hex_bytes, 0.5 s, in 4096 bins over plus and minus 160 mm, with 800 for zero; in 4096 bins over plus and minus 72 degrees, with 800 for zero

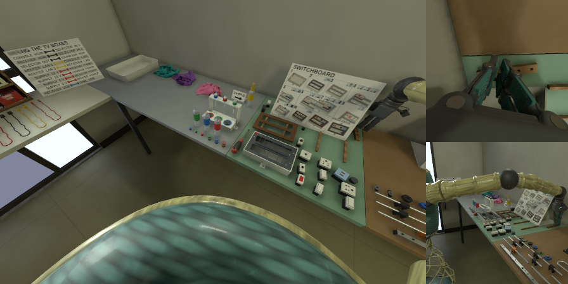R 842 556 566, 0 100 0, -78 0 -63, 7. Base. Camera 602, 0 77 63, 100 0 0

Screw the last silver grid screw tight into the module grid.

933BBC5D37FE7FC79EFFF800800800
